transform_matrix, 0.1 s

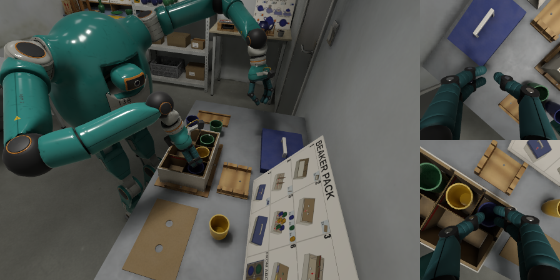R 494 -64 118, 29 25 -92, 80 -59 10, 15, tips 0 -18 146, 12 14 146, -12 14 147. L 557 308 185, 30 -8 -95, -52 -85 -9, 12, tips 0 15 146, 12 -14 146, -12 -14 147. Base. Camera 792 -453 645, -39 63 -67, 83 55 3
right matrix: 0.515 0.805 0.295 0.494 0.773 -0.585 0.246 -0.064 0.370 0.101 -0.923 0.118; gripper: 0.015; thumb: 0.000 -0.018 0.146; index: 0.012 0.014 0.146; middle: -0.012 0.014 0.147
left matrix: 0.802 -0.516 0.302 0.557 -0.518 -0.852 -0.080 0.308 0.298 -0.092 -0.950 0.185; gripper: 0.012; thumb: 0.000 0.015 0.146; index: 0.012 -0.014 0.146; middle: -0.012 -0.014 0.147
base: 0.000 0.000 0.000

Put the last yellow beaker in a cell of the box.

right matrix: 0.607 0.729 0.317 0.534 0.707 -0.677 0.202 -0.089 0.362 0.102 -0.927 0.124; gripper: 0.012; thumb: 0.000 -0.016 0.146; middle: -0.012 0.013 0.146
left matrix: 0.802 -0.516 0.301 0.557 -0.518 -0.852 -0.080 0.308 0.297 -0.092 -0.950 0.184
